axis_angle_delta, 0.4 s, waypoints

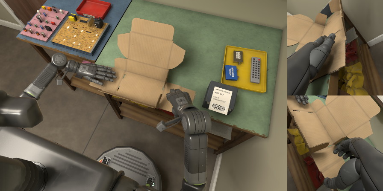R 386 -184 883, 11 8 -99, 80 58 13, 66, tips 15 8 125, 21 88 125, 4 90 125, -13 89 122, -28 90 109. L 450 234 751, 12 -32 -94, -18 92 -34, 30, tips 56 -104 74, 27 -144 97, 5 -154 102, -17 -145 97, -39 -121 88. Base. Camera 88 -228 1621, 37 22 -90, 36 -93 -7

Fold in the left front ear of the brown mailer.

right position: 6.2 11.1 0.7; rotation: -0.20 0.34 -0.92 14.5; gripper: 6.6; thumb: 0.0 -0.2 0.0; index: -0.1 0.0 0.0; middle: 0.0 -0.2 0.0; ring: 0.0 0.0 0.0; little: 0.0 0.0 0.0
left position: -11.4 5.2 2.3; rotation: 0.11 0.17 0.98 21.9; gripper: 2.9; thumb: 0.0 0.0 0.0; index: 0.0 0.0 0.0; middle: 0.0 0.0 0.0; ring: 0.0 0.0 0.0; little: 0.0 -0.1 -0.1
base: 0.0 0.0 0.0
